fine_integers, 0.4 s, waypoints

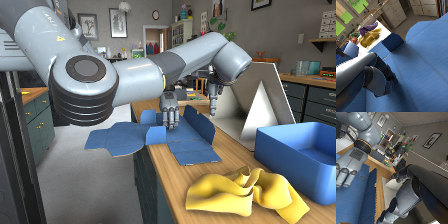R 578 -115 935, 8 38 -92, 34 86 39, 96, tips 17 -13 122, 29 104 124, 6 107 125, -18 107 121. L 449 -1 816, 0 -1 -100, 5 100 -1, 0, tips 13 -46 119, 23 -45 122, 6 -54 123, -13 -51 121. Base. Camera 250 -754 1096, 25 93 -27, 96 -27 -1
57824,-11523,93492,5556,30146,6287,9600,1655,-1292,12175,2888,10430,12408,560,10696,12480,-1796,10673,12126,44919,-99,81644,-734,-31398,161,0,1297,-4640,11888,2335,-4522,12206,560,-5375,12263,-1296,-5137,12088,0,0,0

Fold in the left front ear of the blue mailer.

59153,-12165,93446,1551,30227,7924,9600,1664,-1307,12220,2913,10557,12397,560,10715,12477,-1802,10631,12130,45077,405,80496,-730,-31369,-14,0,2117,-7156,10440,2176,-2923,11309,560,-4580,11922,-1250,-5133,12087,9,0,3
